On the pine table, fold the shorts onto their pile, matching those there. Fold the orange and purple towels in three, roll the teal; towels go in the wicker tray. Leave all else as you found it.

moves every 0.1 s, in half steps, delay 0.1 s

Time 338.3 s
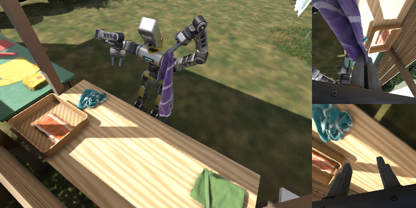C548 R430690519482595474594524523046e390661581 L528624466438578498449457425003e586644493

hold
R499502494500494498500 L498500500
R498504486497488496500
R495504478495482495500 L494502501
R494506473495478493500 L492504503
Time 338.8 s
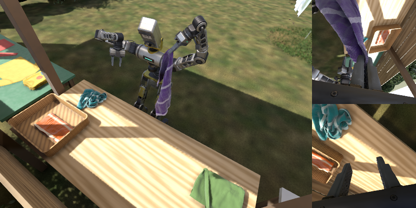C548 R430691518484595473593523527046e390662581 L528624466438578498449457425003e586644493

R495508466495474491500 L492504503e499506490
R497508464495470491500 L492504503e496506488
R499508464495468491500 L490506501500500498500
R501510464493468491500 L490506503
R503510465492470489500 L490504503
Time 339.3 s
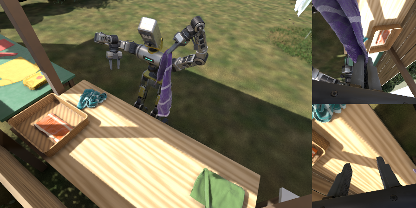C548 R429693508502594466584517551046e387669580 L525626467439579497449458426003e585645491

R503508465494470489503 L490504503
R503508465495470491500 L490504501
R506510467493470491500 L488506502
R508508467493470491500 L488506504
R508508469495468491500 L490506503500498498500
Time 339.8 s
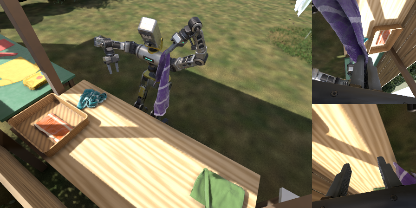C548 R430695500518591464570514570049e386675577 L523627467439579497448458426003e585646491

R510510468495468491500 L490504503
R512510470494470489500e503516479 L488504502
R512508470494474485500e503514481 L488506504
R514508472496474482500e505522475 L488506504500502500500
R516508472497476478500e506528471 L488506504
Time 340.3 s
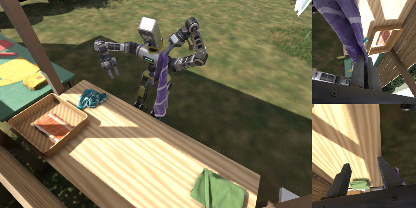C548 R433698491540586467547511587049e387681569 L519629468440580497448458425003e585646491

R516508470499478476500 L488506502500502498500
R518508469499480476500 L488506502500502498500
R520508469498480474500 L488506504498504498500
R520508469498480474500 L488506504
R520508469499480476500 L488506502500502500500
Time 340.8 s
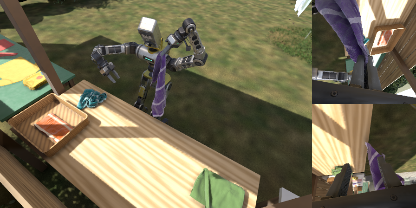C548 R438700483564573477530504595049e390689560 L516630469441580498446458427003e584646490

R522508471499480476500 L486506502500502500500
R524508470498480474503 L486506504500502500500
R524508472498480474500 L486508504500502498500
R527508474499480476500 L486508502500504498500
R529506478498480474500 L484508502
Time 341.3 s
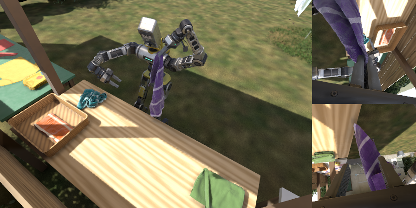C548 R443702476581558489513500599052e396694550 L513632470441581499444458428003e583646489

R530506480498482474500 L484508504500502500500
R532506483500484472500 L482508504500504498500
R536504485502486471500 L482508504
R541504488502488469500 L480508505498504498500
R543504492502488469500 L480508505
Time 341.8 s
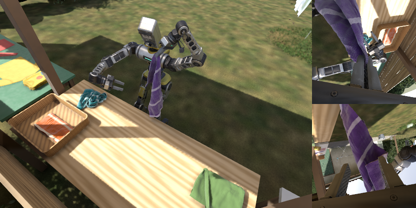C548 R452703471594535503497499600052e407700539 L508634471442582500441459430003e582646488

R542504496502488471500 L480508505500504500500
R540504497503488475500e534514481 L482508504500504500500
R532502498501492482500 L486508504
R522502499500494486500 L488504504
R510502501
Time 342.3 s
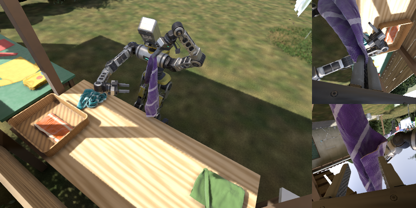C548 R462704469598512513487500599052e416705533 L504637472443582501439458433003e580646487

L498502500500502498500
hold
L500500500500500500500
hold
hold
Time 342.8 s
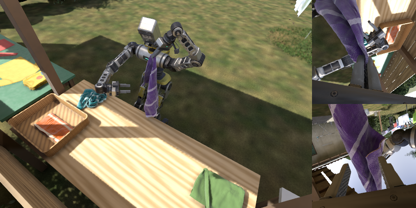C548 R463705469599509515485500599052e418706532 L503637472443582501439458433003e579646487

hold
hold
hold
hold
hold
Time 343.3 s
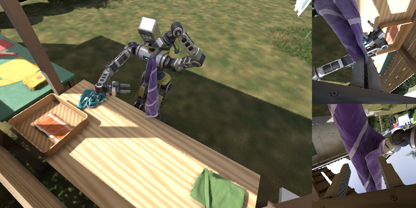C548 R463705469599509515485500599052e418706532 L503637472443582501439458433003e579646487

hold
hold
hold
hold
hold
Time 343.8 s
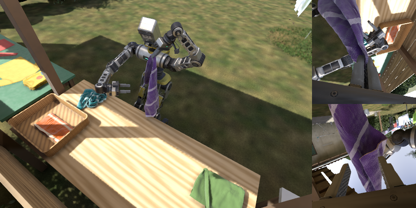C548 R463705469599509515485500599052e418706532 L503637472443582501439458433003e579646487

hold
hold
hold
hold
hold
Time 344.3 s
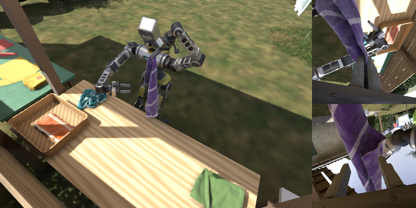C548 R463705469599509515485500599052e418706532 L503637472443582501439458433003e579646487

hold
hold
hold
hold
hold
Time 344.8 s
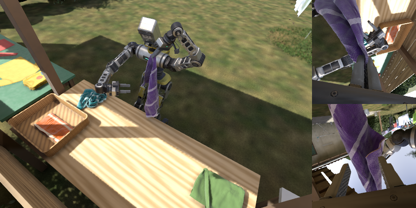C548 R463705469599509515485500599052e418706532 L503637472443582501439458433003e579646487

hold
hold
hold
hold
R508496497
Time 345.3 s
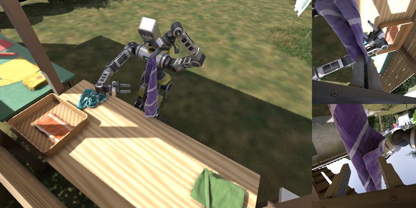C548 R463705469599509515485500599052e418706532 L503637472443582501439458433003e579646487

R515494494502498498500
R523490493501496496500
R527488492501494496500
R533486491499494496500
R535486493501494496500
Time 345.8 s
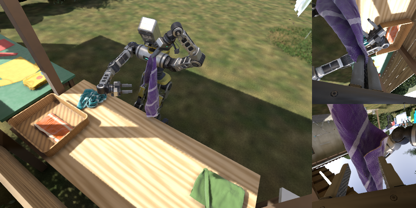C548 R468703468598506517483500598052e422705530 L503637472443582501439458433003e579646487

R534488497501494496500
R532488500501494494497
R529490504501494494500
R527492508501494496500
R526498511
